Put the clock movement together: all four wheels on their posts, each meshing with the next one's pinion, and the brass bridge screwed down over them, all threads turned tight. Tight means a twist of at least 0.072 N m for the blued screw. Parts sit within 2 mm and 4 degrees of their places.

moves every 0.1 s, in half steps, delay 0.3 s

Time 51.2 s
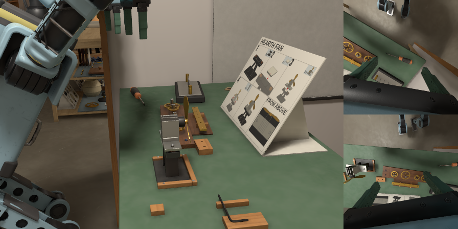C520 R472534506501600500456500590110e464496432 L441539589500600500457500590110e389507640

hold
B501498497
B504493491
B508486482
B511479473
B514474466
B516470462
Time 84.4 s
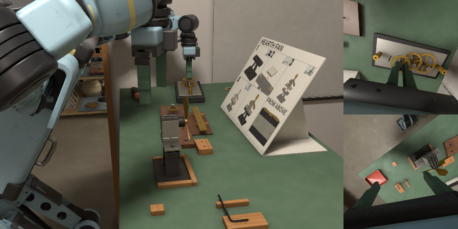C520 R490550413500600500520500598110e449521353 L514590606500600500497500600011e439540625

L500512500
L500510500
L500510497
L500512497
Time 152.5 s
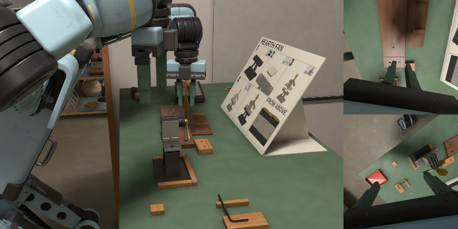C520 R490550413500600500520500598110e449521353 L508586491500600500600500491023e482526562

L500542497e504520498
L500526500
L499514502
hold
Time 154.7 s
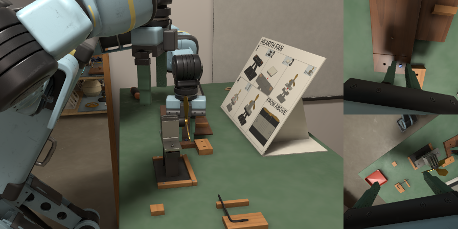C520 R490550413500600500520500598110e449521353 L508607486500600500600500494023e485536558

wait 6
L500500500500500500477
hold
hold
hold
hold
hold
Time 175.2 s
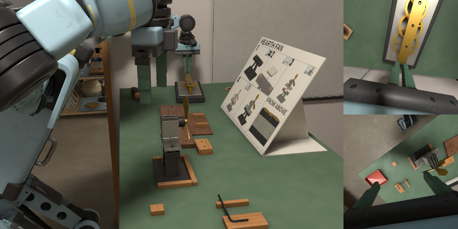C520 R490550413500600500520500598110e449521353 L513592638500600500401500514008e437536626

L500500500502604501500
L500500500502604501500e501498498
L500500500500604500500
L500500500500604500500
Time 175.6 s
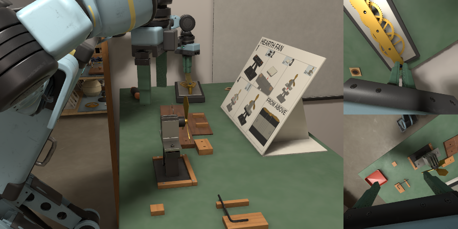C520 R490550413500600500520500598110e449521353 L513592638500600500441500581008e437536626

L500500500500604500500
L500500500500604500500e503500500
L500500500500604500500
L500500500501604498500
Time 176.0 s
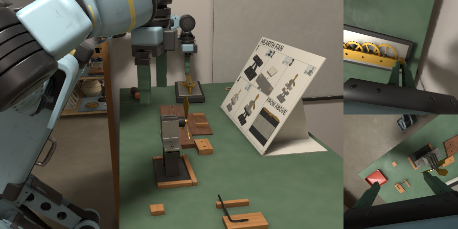C520 R490550413500600500520500598110e449521353 L513592638500600500507500600008e437537626

L500500500501604498500e502498501
L500500500502606501500
L500500500502598501500
L500500500500560500500
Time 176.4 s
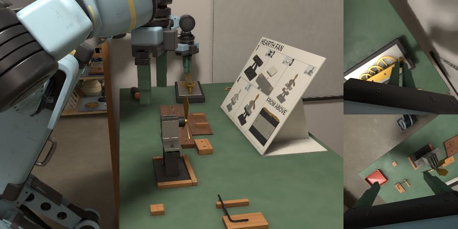C520 R490550413500600500520500598110e449522353 L513592638501600500576500565008e437538626

L500500500500520500500
hold
L500500500500500500500
L500500500500500500510
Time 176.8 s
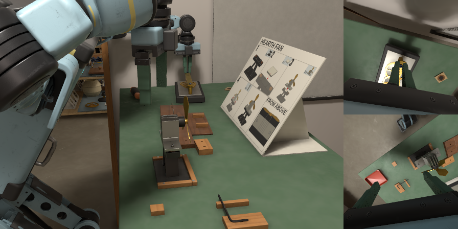C520 R490550413500600500520500598110e449521353 L513592638500600500599500514008e437538626

hold
hold
hold
L500500500500492500500
L500500500500456500500
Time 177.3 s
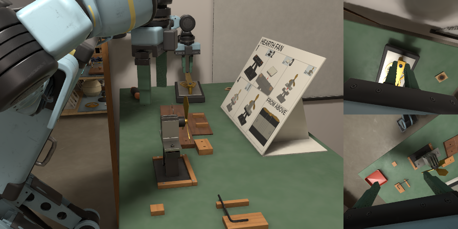C520 R490550413500600500520500598110e449521353 L513592638500600500599500514018e437538626

L500500500500418500500e501494498
L500500500500400500500
L500498500498396499500
L500500500498396499500e497496500
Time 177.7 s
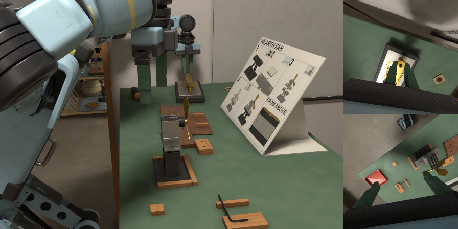C520 R490550413500600500520500598110e449521353 L513592638500600500593500536018e437537626

L500500500500396500500
L501500498500396500500
L500500500500396500500e501494498
L499500502500394500500
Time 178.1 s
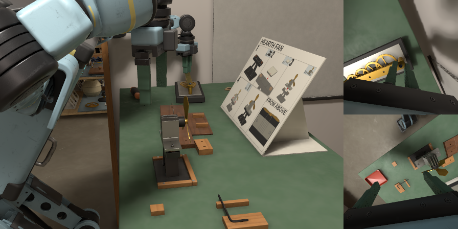C520 R490550413500600500520500598110e449521353 L513592638501600500549500587018e437537626

L500498500498396499500
L500502500498396499500e500496500
L500502500500396500500
L500500500500396500500
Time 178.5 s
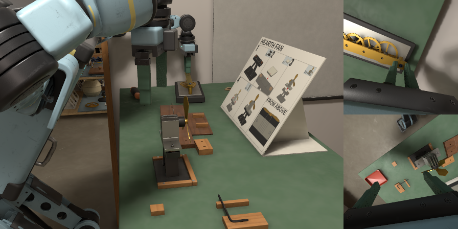C520 R490550413500600500520500598110e449521353 L513591638500600500462500593018e437536626

L500500500498396499500e503496500
L499500502498396499500
L500498500500396500500
L500500500500396500500e501496498
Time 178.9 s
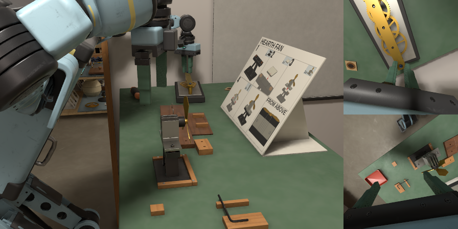C520 R490550413500600500520500598110e449521353 L513592638500600500408500538018e437535626

L500500500500396500500
L500500500498396499500e501492498
L500500500498396499500
L500498500500396500500
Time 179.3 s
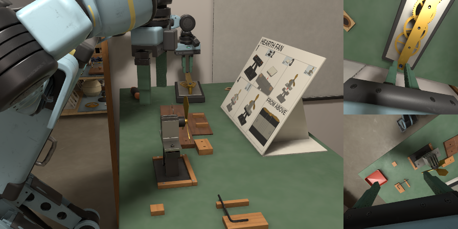C520 R490550413500600500520500598110e449521353 L513591639500600500408500461018e437535626

L500500500500402500500
L500500500500440500500
L500500500500480500500
hold
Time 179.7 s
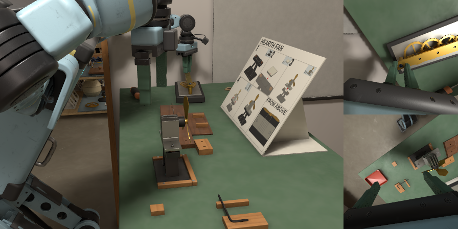C520 R490550413500600500520500598110e449522353 L513591638500600500463500407018e437534625

L500500500500500500500
L500500500500500500482
hold
hold
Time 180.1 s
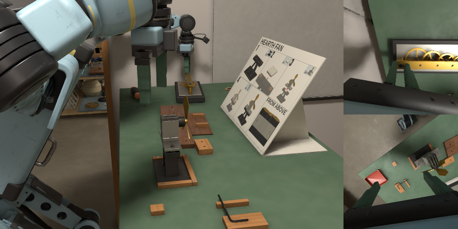C520 R490550413500600500520500598110e449522353 L513591639500600500480500402018e437534625

L500500500
L500500500500508500500
L500500500500544500500e501494498
L500500500500582500500
